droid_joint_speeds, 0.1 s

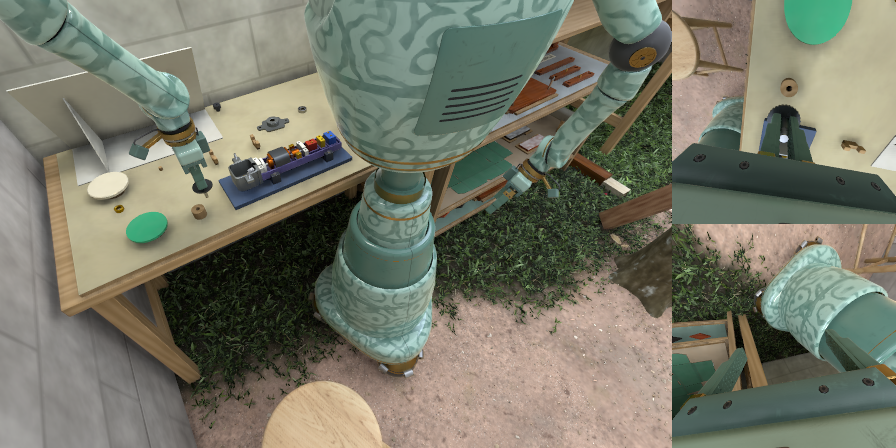R joints -32 41 -36 62 -53 26 -116, -23 -343 644, 11 44 -89, -53 78 32, 110. L joints 49 98 -115 122 52 -39 -18, 120 459 874, 0 0 -100, 98 21 0, 11. Torso joints 450. Base. Camera -528 354 1408, 60 -21 -77, -34 -94 -1

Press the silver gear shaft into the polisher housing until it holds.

[0.01, 0.00, -0.01, 0.00, 0.00, 0.00, 0.01, 0.00, 0.04, 0.00, 0.28, 0.51, 0.15, -0.67, 0.13, 1.00, 0.001, 0.000, 0.000, 0.00]
